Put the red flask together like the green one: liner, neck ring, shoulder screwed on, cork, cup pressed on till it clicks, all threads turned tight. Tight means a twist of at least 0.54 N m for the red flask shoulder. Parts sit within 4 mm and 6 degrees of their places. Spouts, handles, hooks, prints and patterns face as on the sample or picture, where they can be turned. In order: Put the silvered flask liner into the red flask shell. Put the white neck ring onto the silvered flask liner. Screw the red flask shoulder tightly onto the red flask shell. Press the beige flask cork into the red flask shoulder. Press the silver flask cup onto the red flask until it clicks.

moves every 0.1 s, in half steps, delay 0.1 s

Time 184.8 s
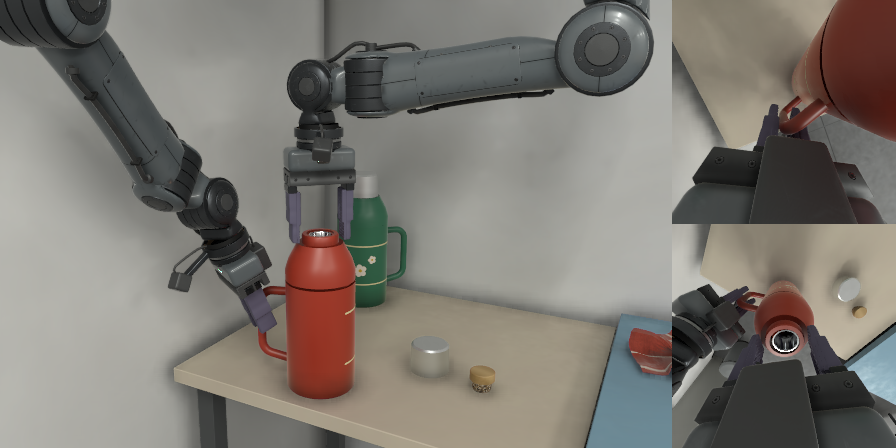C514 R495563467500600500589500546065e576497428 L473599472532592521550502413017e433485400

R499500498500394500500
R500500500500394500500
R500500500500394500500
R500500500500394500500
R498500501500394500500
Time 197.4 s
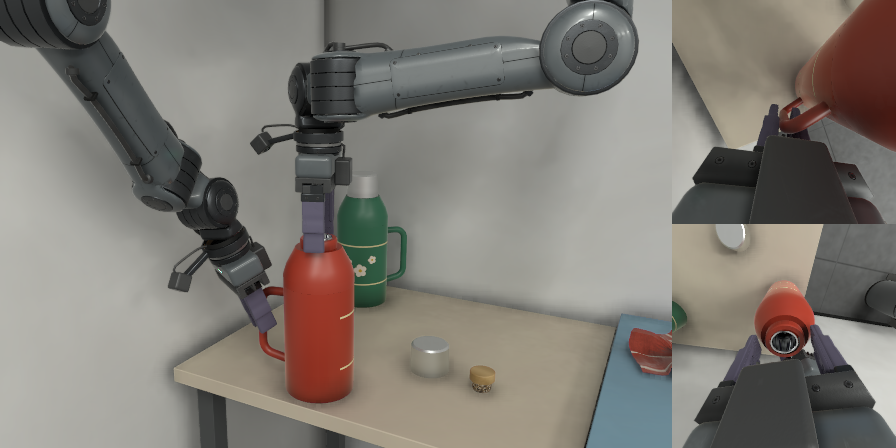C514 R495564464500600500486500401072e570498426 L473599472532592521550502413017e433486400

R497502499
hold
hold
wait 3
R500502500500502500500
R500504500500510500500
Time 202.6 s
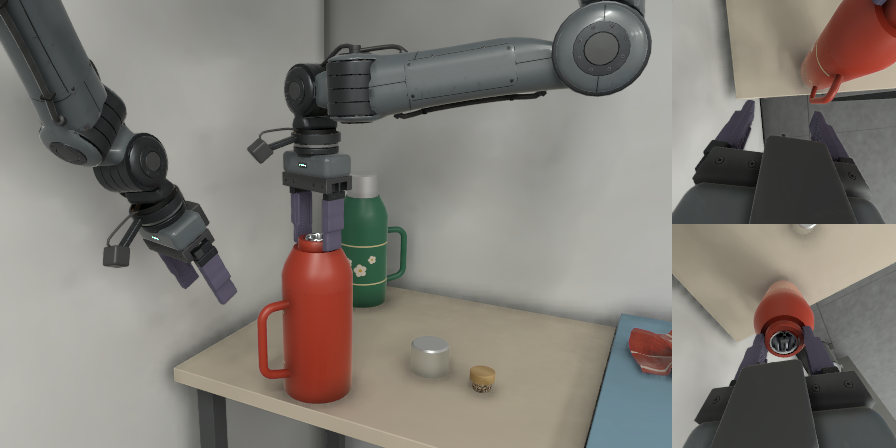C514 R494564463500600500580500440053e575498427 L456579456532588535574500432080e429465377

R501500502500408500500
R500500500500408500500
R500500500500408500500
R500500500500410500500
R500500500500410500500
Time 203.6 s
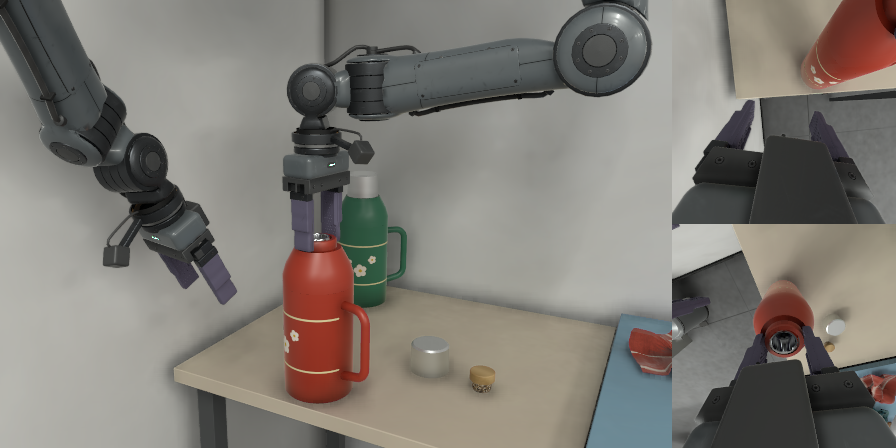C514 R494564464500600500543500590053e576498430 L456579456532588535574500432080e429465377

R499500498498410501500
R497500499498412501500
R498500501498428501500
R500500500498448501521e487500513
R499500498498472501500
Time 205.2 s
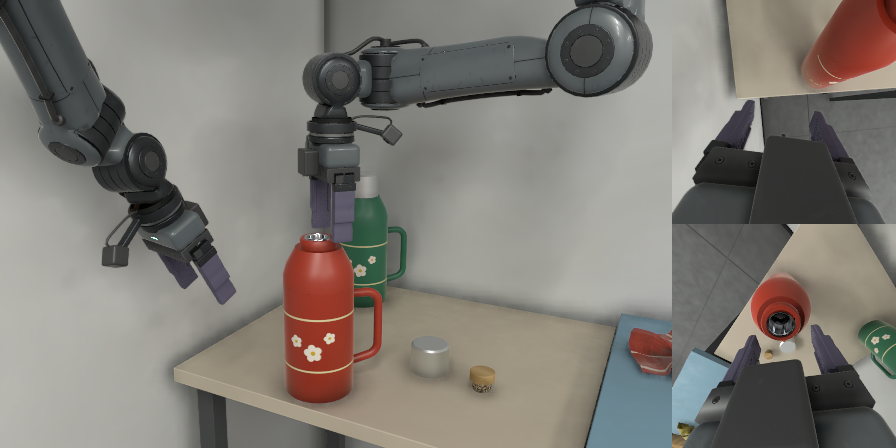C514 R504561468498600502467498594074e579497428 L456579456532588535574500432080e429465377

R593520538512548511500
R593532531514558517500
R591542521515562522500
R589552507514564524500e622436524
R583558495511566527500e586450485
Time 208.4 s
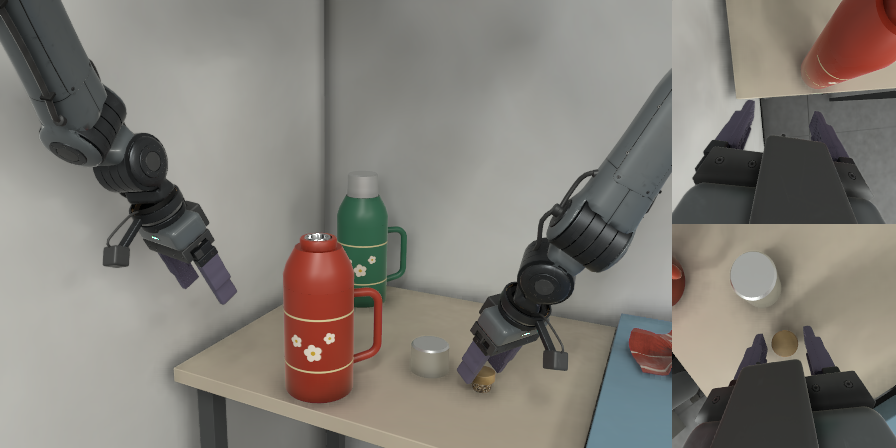C514 R556614464473587541584500555053e610488423 L456579456532588535574500432080e429465377

hold
hold
hold
hold
R496480501
R488456501
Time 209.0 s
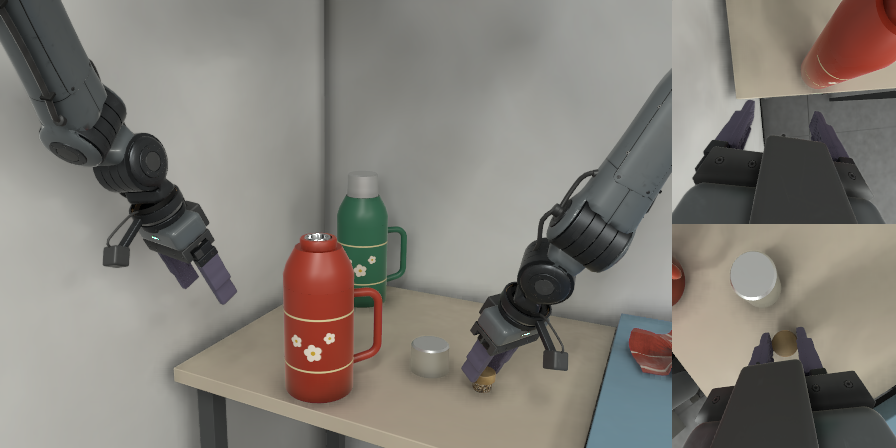C514 R556614464473587541584500555035e611487422 L456579456532588535574500432080e429465377

R478436500499496498500
R462422501500492500500
R451414502500488500500
R448412501500484500500e536476510
R445414501501480502500e531478518
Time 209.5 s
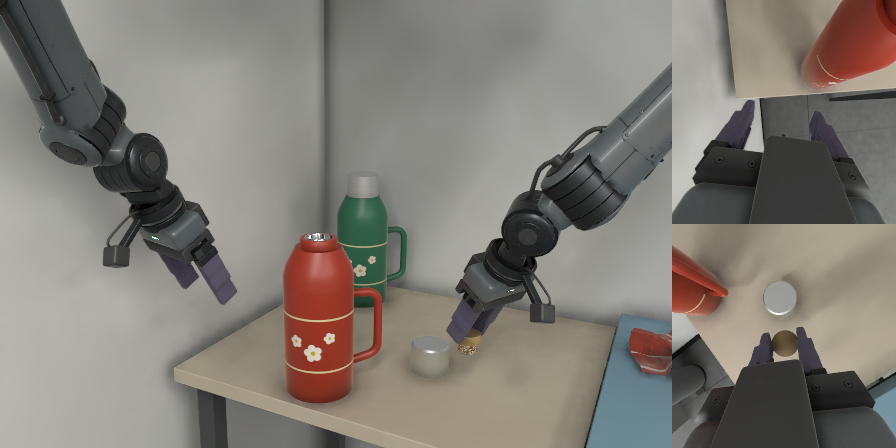C514 R546594464471588539580500560035e622481422 L456579456532588535574500432080e429465377

R443414502501476502500
R442416500500476500500
R441418499500476500500
R438418501500476500500
R436420502500476500500
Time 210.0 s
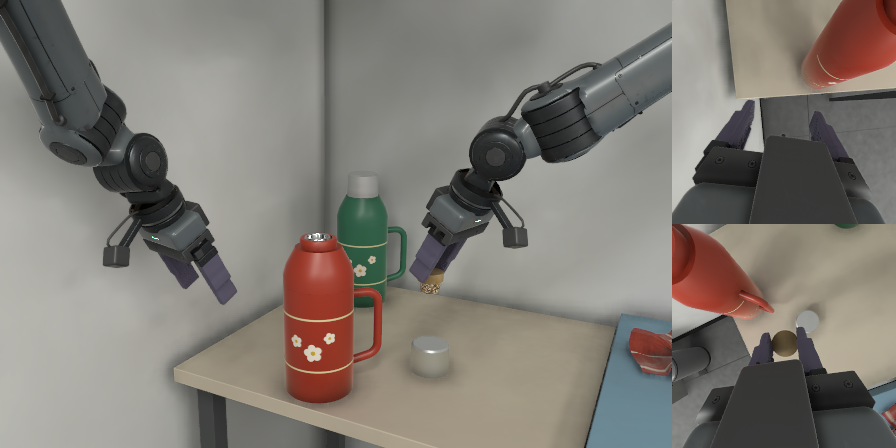C514 R531570464463587532565500576035e626477426 L456579456532588535574500432080e429465377

R432422500500476500500
R428426500500476500500
R421434500498478501500e469524533
R416446501498480501500
R413466500500484500500
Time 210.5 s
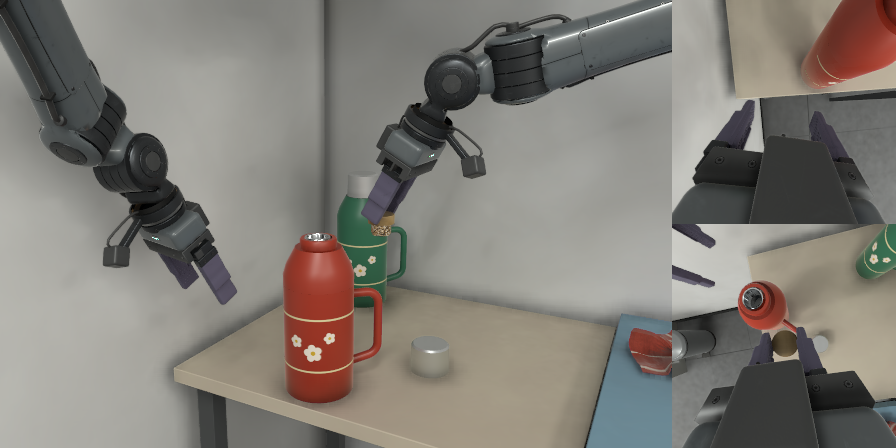C514 R511550464457587523546500589035e619483433 L456579456532588535574500432080e429464377

R415486499500490500500
R432502500
R457512500
R478518500
R491516501
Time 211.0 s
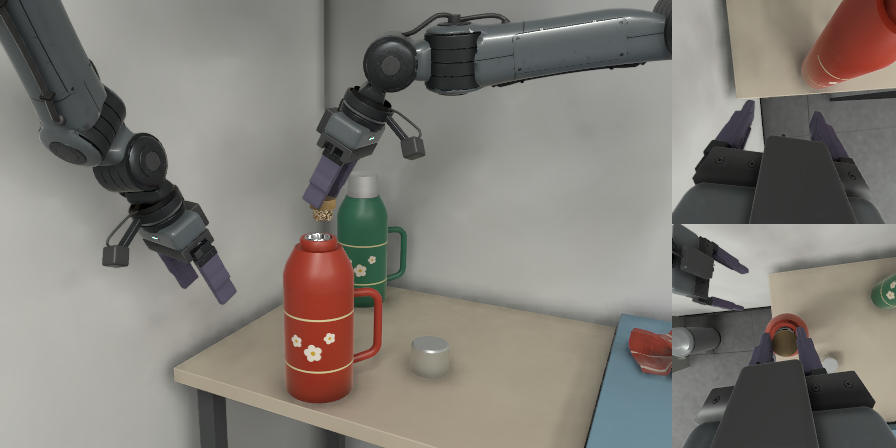C514 R493549464456588520541500591035e605490436 L456579456532588535574500432080e429464377

R498508501
hold
hold
R500500500
R500504500
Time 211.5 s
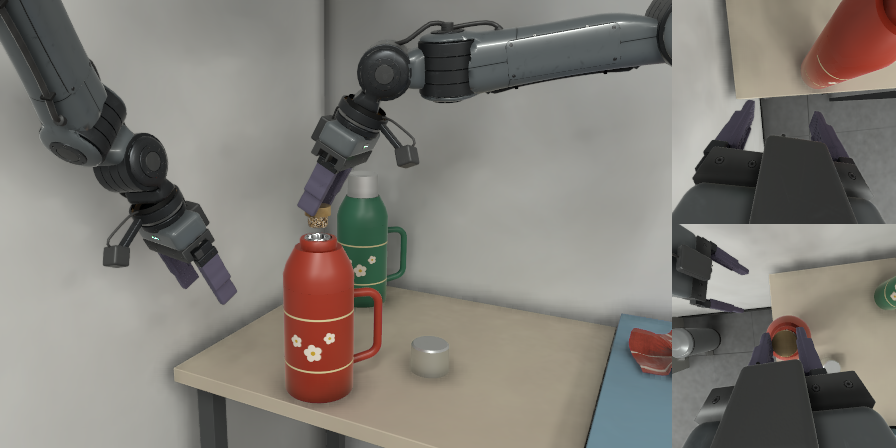C514 R493551465456587520541500591035e605490436 L456579456532588535574500432080e429464377

R500516500
R499528498
R499528498
R502524499
R502524499
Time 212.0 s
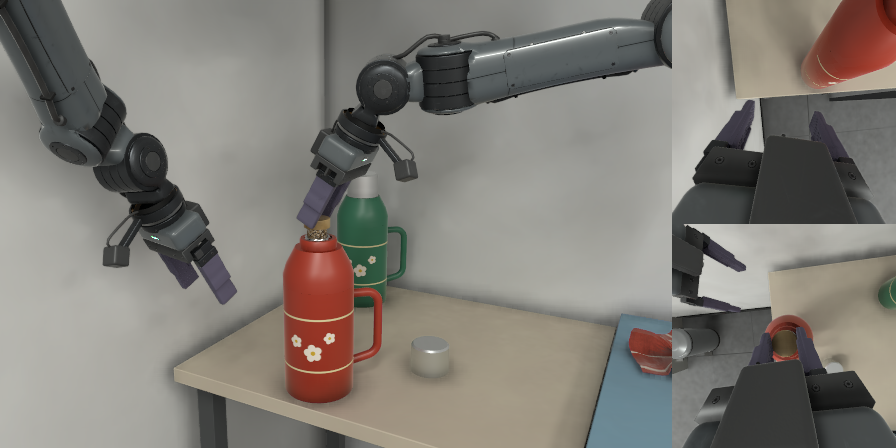C514 R492555464455587520541500591035e604491436 L456579456532588535574500432080e429464377

R503530501
R504536499
R504540499
R504534499
hold
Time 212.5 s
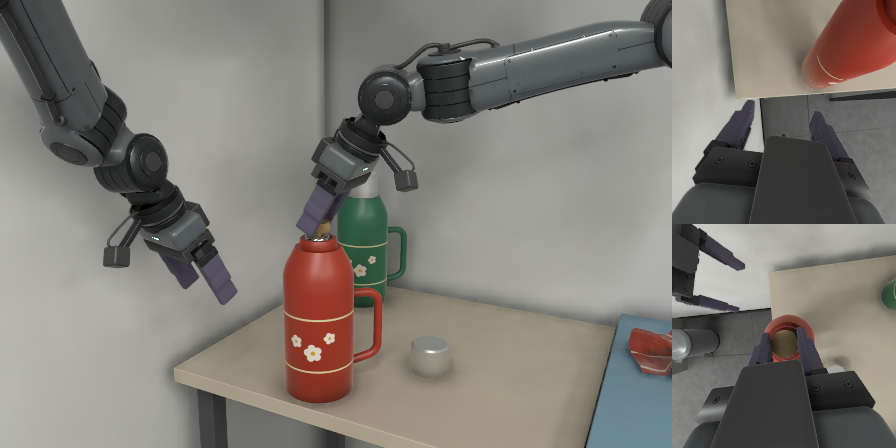C514 R492558464454587520541500591036e604491436 L456579456532588535574500432080e429465377

hold
R502514499
R500504500499500496521
R500502500
hold
R500502500500500500500
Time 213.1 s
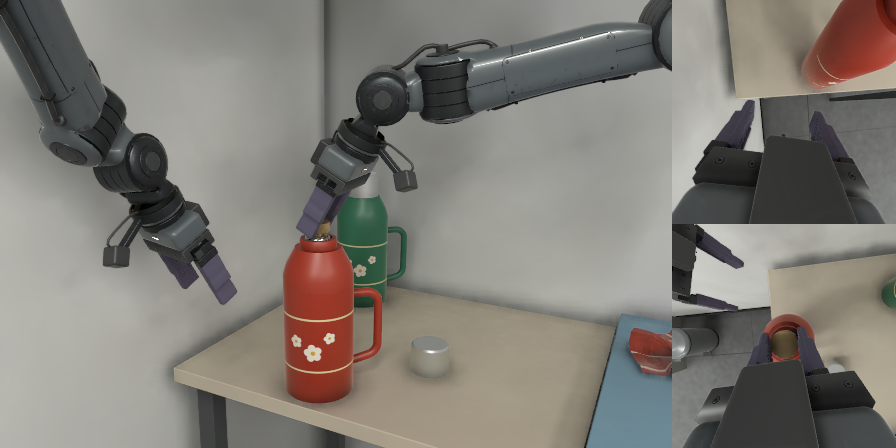C514 R492559464456587520541500591053e604491436 L456579456532588535574500432080e429465377

hold
hold
hold
hold
R498484501e503500508
R497470502
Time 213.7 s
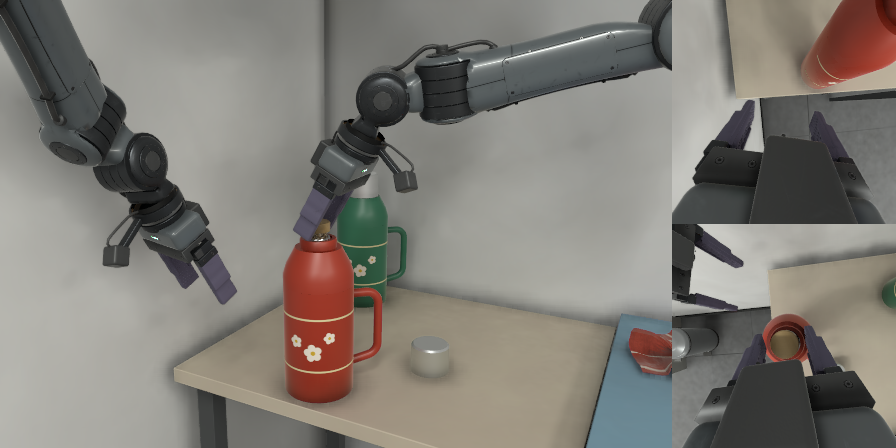C514 R492557464455587520541500591057e604491437 L456579456532588535574500432080e429465377

R498470504
R498478501
R500488500
R500496500
hold
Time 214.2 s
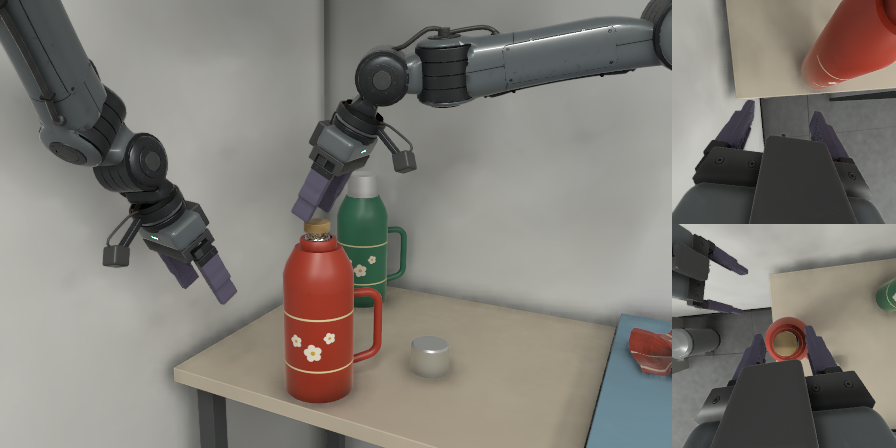C514 R492552465455587520541500591057e604491437 L456579456532588535574500432080e429465377

R499500498500500500460
R500500500500500500460
R500500500500500500460
hold
hold
R500500500500500500460
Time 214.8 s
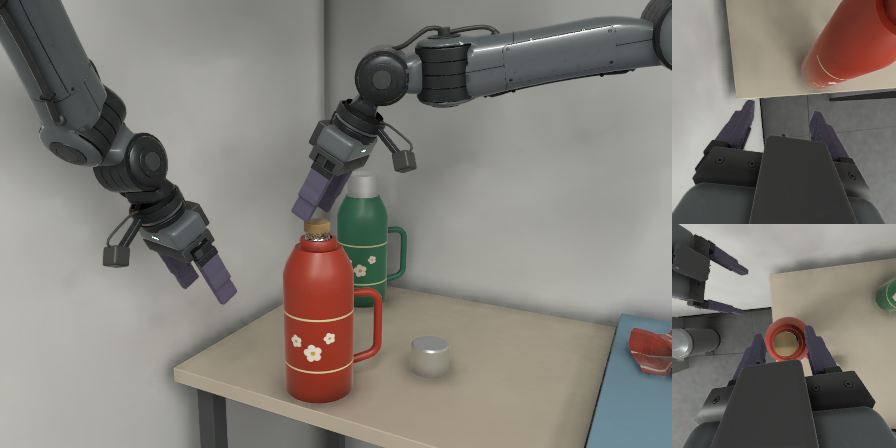C514 R492552465455587520541500591043e604491437 L456579456532588535574500432080e429465377

R500500500500500500471
hold
hold
hold
hold
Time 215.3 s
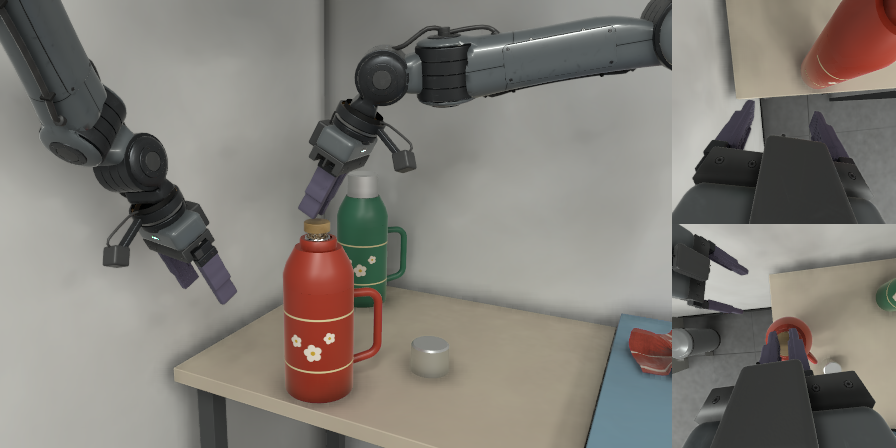C514 R492552465455587520541500591003e604491437 L456579456532588535574500432080e429465377

hold
R500502500
R500508500
R500516500
R498518501
R500520500
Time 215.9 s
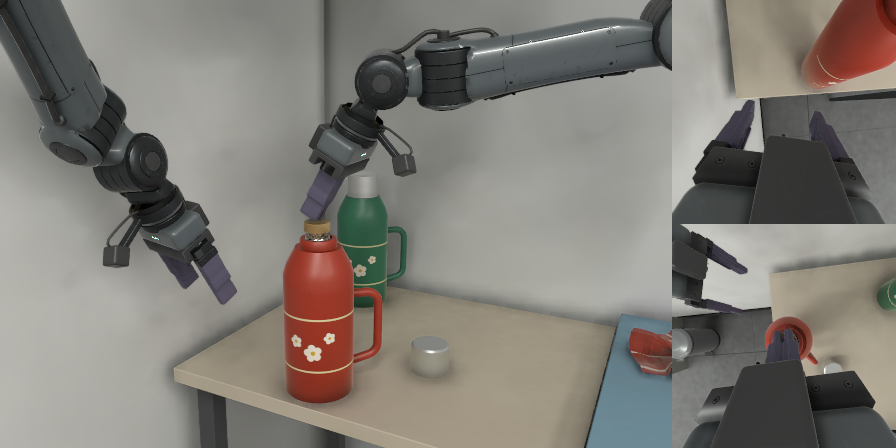C514 R492554465455587520541500591003e604491437 L456579456532588535574500432080e429465377

R502528499
R502536499
R502542499
R502544499
R502538499
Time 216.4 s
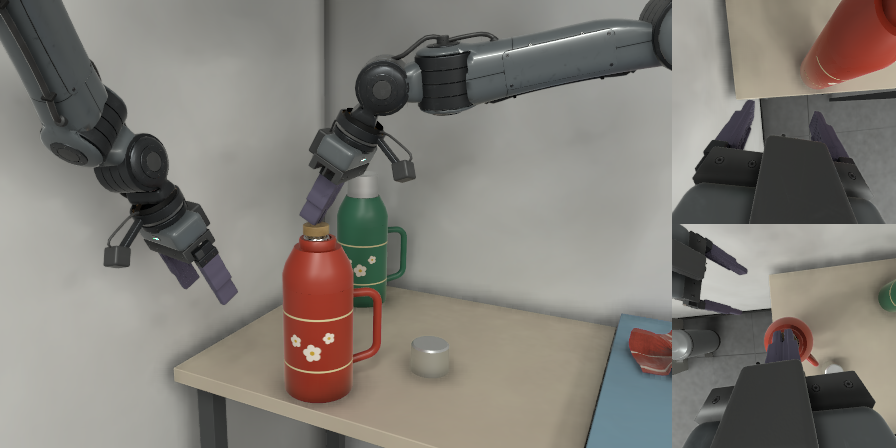C514 R491556465454587520541500591003e604491437 L456579456532588535574500432080e429465377

hold
hold
R503512498
R506492498499500496540
R512478497499500498540
R523474494500500500540
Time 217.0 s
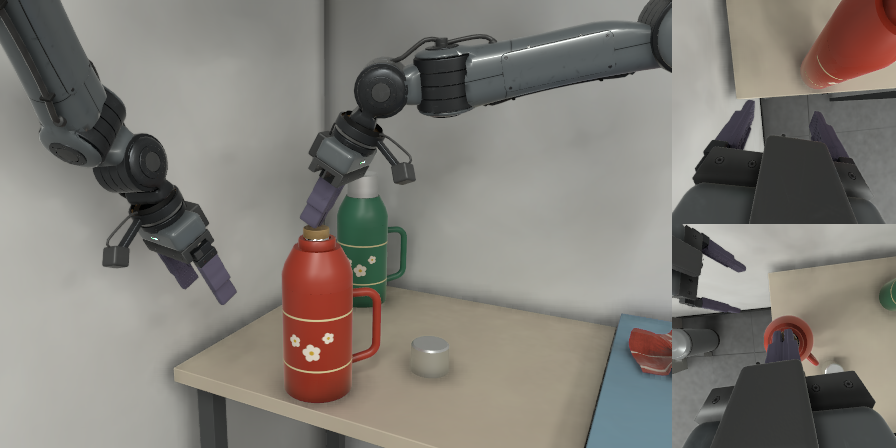C514 R492555465456587520541500591003e605491437 L456579456532588535574500432080e429465377

R549494491500504500540
R571518488501510502540
R585538491501516502540e563464482
R589550496501524502540e553466479
R584560503501528502540
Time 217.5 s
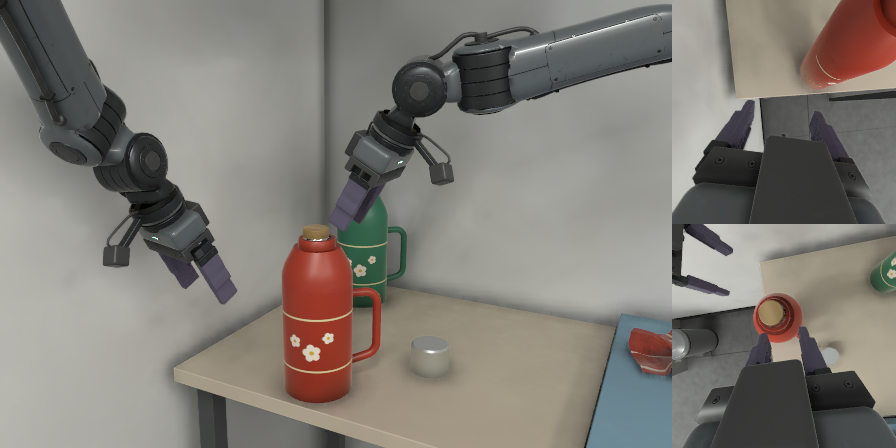C514 R509558462457587524549500587053e619483432 L456579456532588535574500432080e429464377

R582568510501530502528
R577572521501530502500
R571576527501530502500
R566580533503530501500
R558582536503528501500
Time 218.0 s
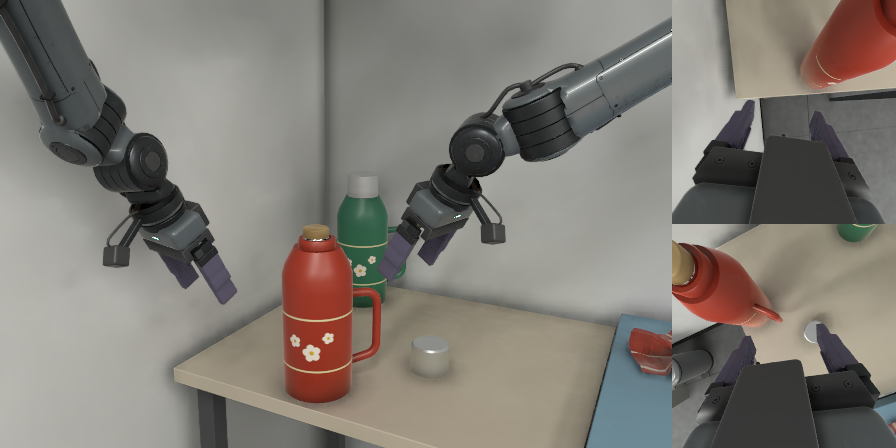C514 R530578467464586536571500570089e622481426 L456579456532588535574500432080e429465377

R548582535501522502500
R537578533501516502500e469522511
R521564524500510500500e468520514
R507548517e469518511
R499532510e477514508
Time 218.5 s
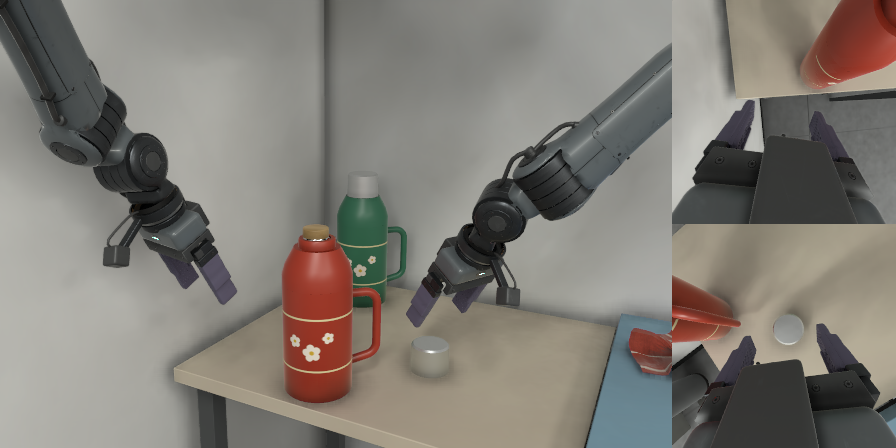C514 R540598475470585543582500558089e614486428 L456579456532588535574500432080e429464377

R499520506
R499510503
hold
hold
hold
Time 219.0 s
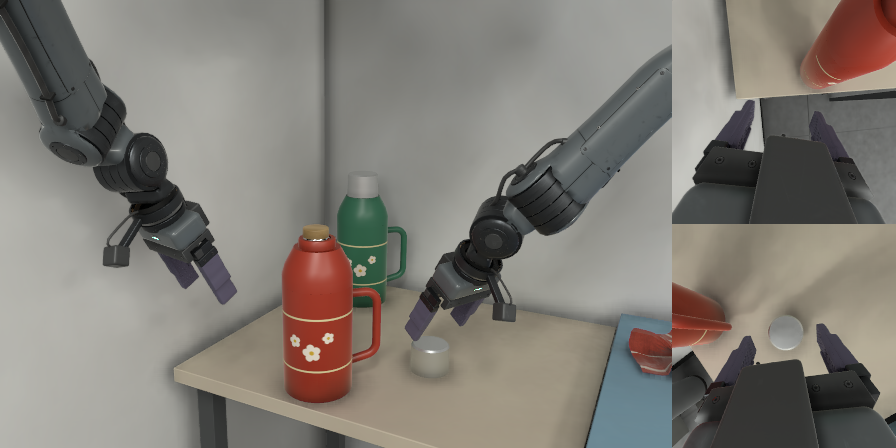C514 R540602476470585543582500558089e612488429 L456579456532588535574500432080e429465377

R496518505500500500490
R492536510
R490544514
R492544513
R494536509
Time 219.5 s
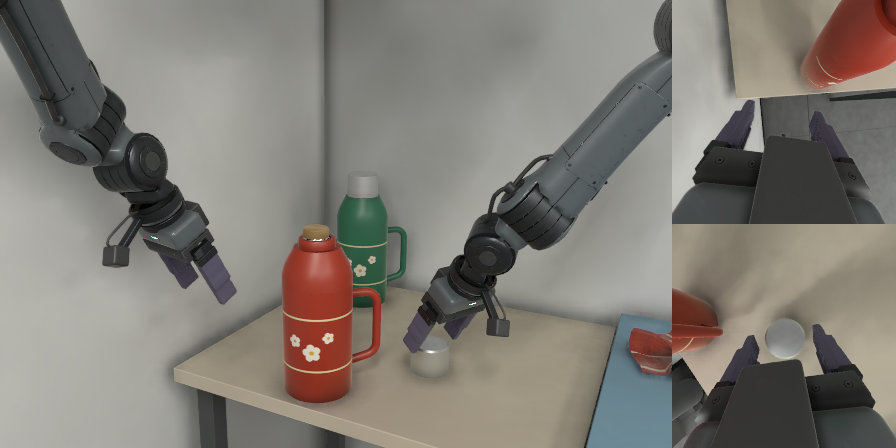C514 R539611479470585543582500558079e603492431 L456579456532588535574500432080e429465377

R494524506
hold
R498502501
hold
R500500500500500500472
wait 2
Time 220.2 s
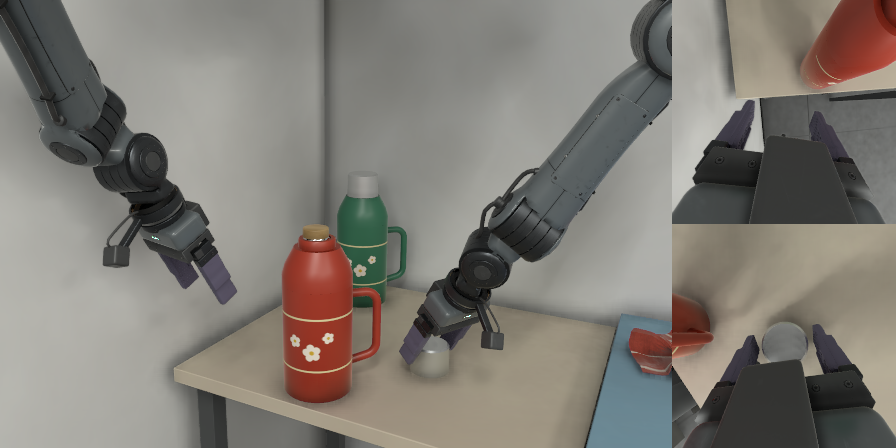C514 R538614480470585543582500558079e600493432 L456579456532588535574500432080e429465377

hold
hold
hold
hold
hold
R500478500
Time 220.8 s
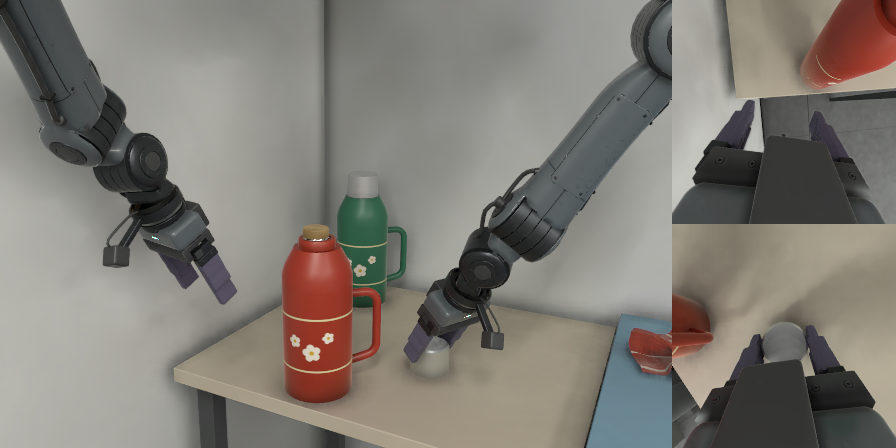C514 R538614480470585543582500558061e600493432 L456579456532588535574500432080e429465377

R500450500
R499422498500496500500e565472497
R493402497500492500500e573464501
R485392496501486502500e569460502
R478392493501480502500e561462505
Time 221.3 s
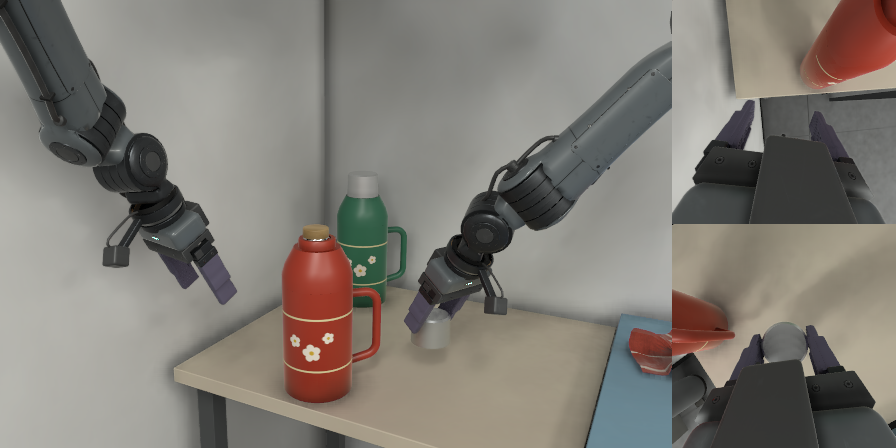C514 R537595479468585541579500561061e616485431 L456579456532588535574500432080e429464377

R469394490500476500500e550466510
R461396488500474500500e539472512
R452400486501474502500e527478515
R447404483500474500500
R441406480500476500500
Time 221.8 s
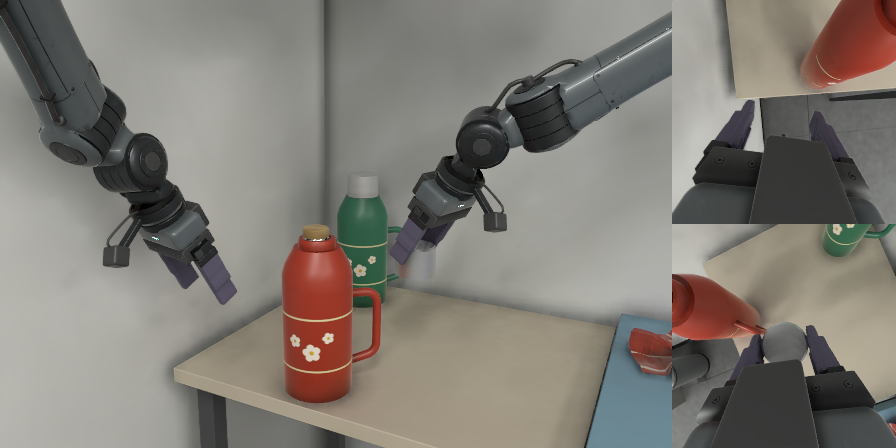C514 R527566476459585533563500577061e626478434 L456579456532588535574500432080e429465377

R435412479500476500500
R428420476500476500500
R420430474500478500500
R411452471498482501500e446536524
R408476471498486501500e432540521
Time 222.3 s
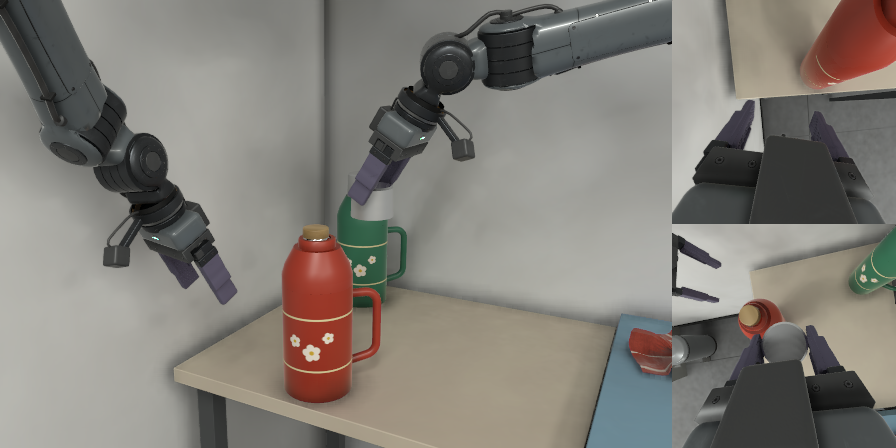C514 R507544469454585524545500589061e618483439 L456579456532588535574500432080e429465377

R425498478
R447514483500498500500
R473520489
R489518495
hold
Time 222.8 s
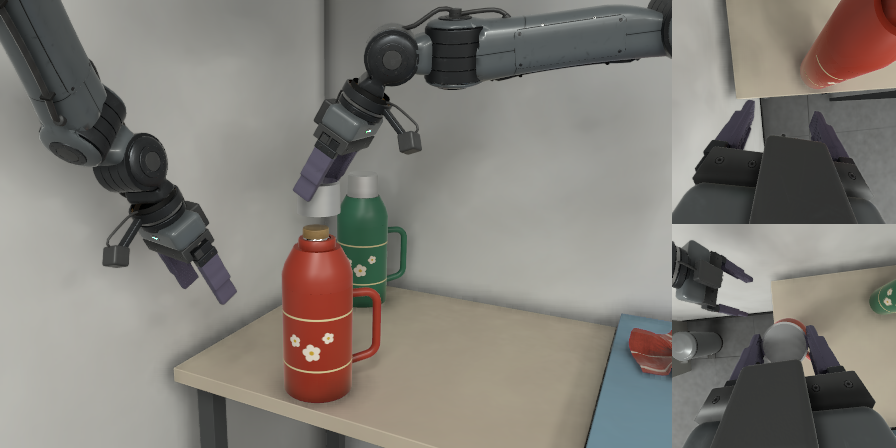C514 R492546465452585521541500591061e607489442 L456579456532588535574500432080e429465377

hold
R500500500
hold
R500504500
R500518500
R500532500
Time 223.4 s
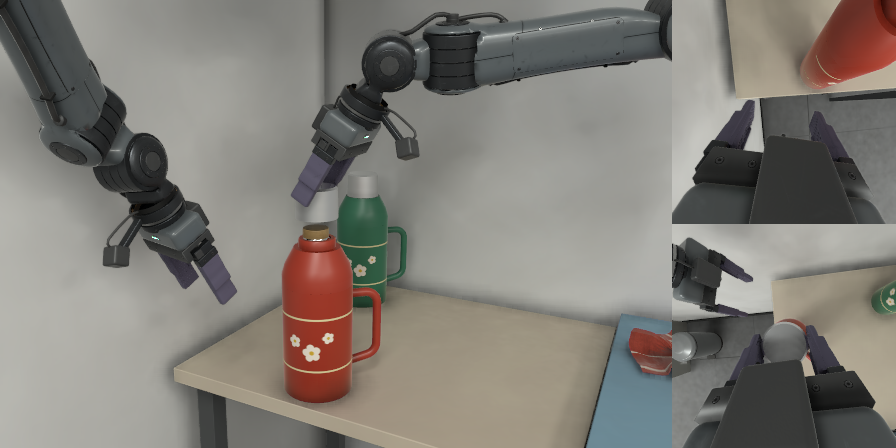C514 R492547465452585521541500591061e607489441 L456579456532588535574500432080e429465377

R500536500
R500530500
R500524500
R500522500
R500522500
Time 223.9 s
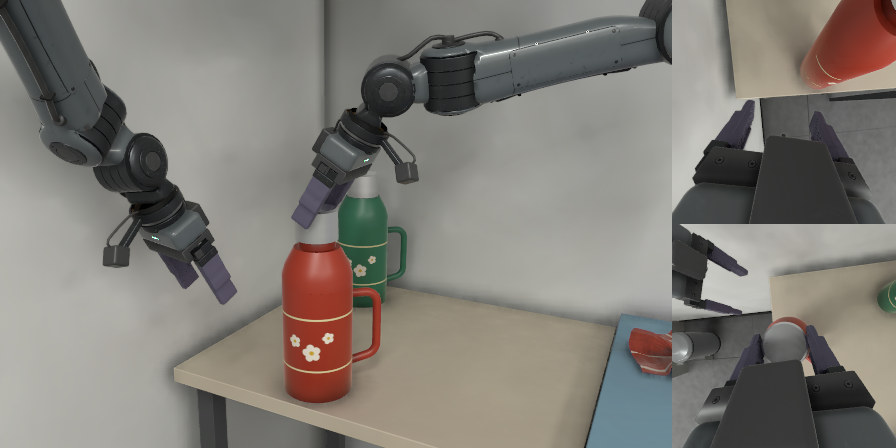C514 R492556465452585521541500591061e606490441 L456579456532588535574500432080e429465377

R500520500
R502522499
R503530501
hold
R504528499
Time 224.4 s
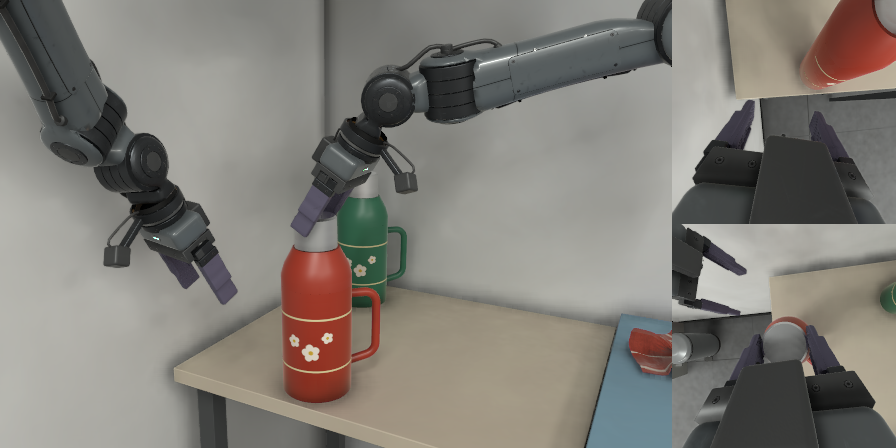C514 R492558465451584522541500591062e606490441 L456579456532588535574500432080e429465377

hold
hold
R502514499
R502504499499500496520
R500502500
R500500500499500498500
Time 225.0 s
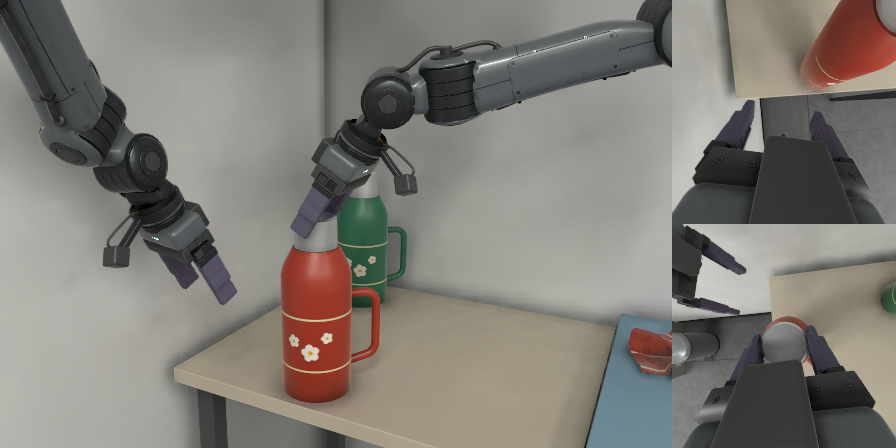C514 R491558465452585522541500591061e605490441 L456579456532588535574500432080e429465377

hold
hold
hold
hold
hold
R506484498
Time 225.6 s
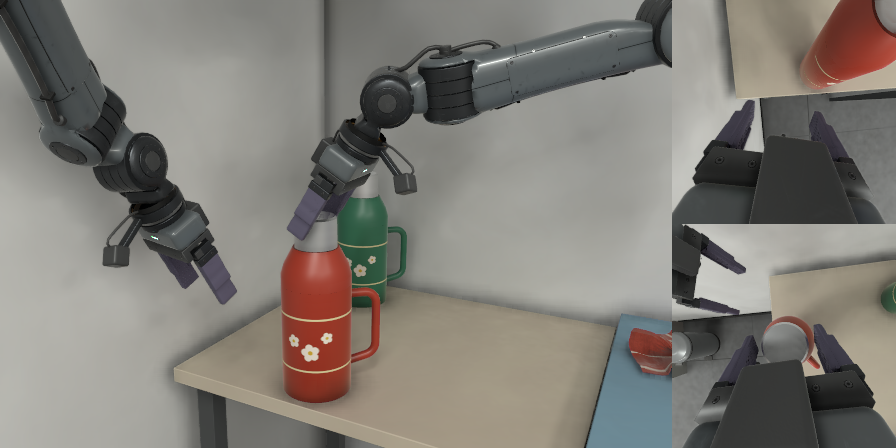C514 R492558465452585521541500591081e605490441 L456579456532588535574500432080e429464377

R511462495501498502500e521490505
R519440492502496503500e533482506
R519424489503492505500e541478504
R515420487506490506500
R508426490506492506500
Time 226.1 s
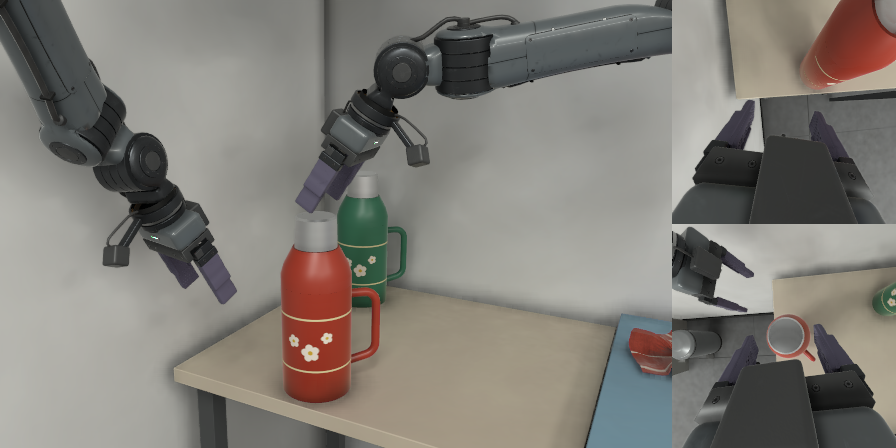C514 R495543463449583521537499593081e614485442 L456579456532588535574500432080e429464377

R503442493
R502458499501498502500
R502474499
R502484499
R499492498
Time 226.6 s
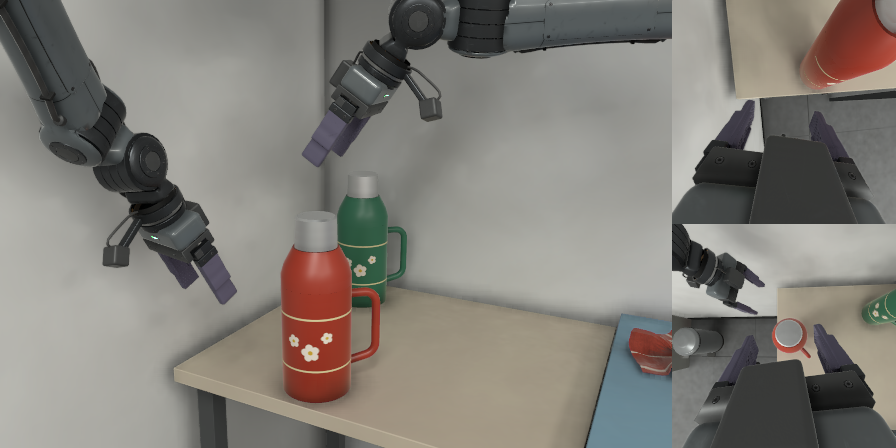C514 R497531461446582521534498594081e616484442 L456579456532588535574500432080e429465377

hold
hold
R500500500
hold
hold
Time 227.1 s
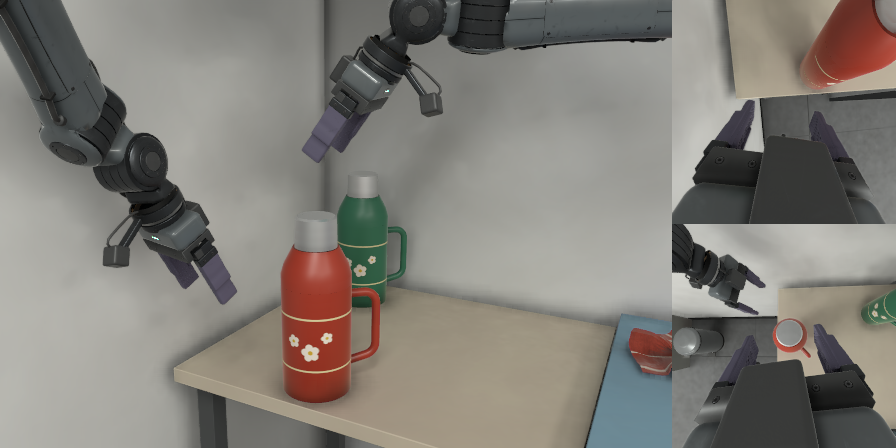C514 R496530461446582521534498594081e616484441 L456579456532588535574500432080e429464377

hold
hold
hold
hold
hold
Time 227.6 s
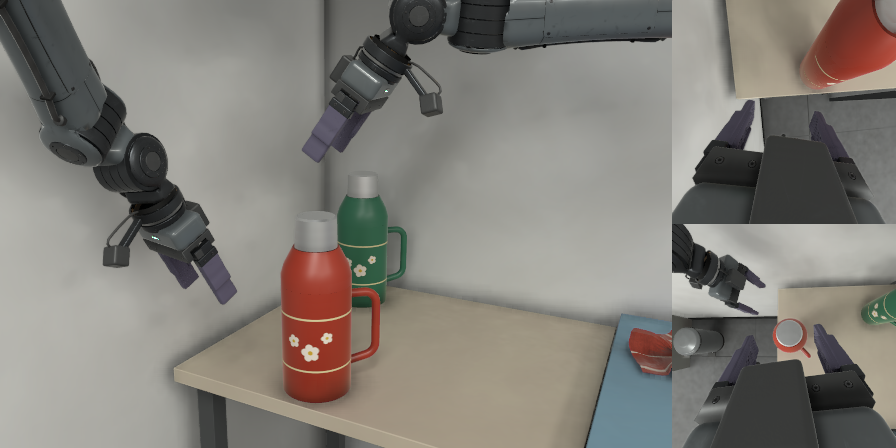C514 R496530461446582521534498594081e616484441 L456579456532588535574500432080e429464377

done
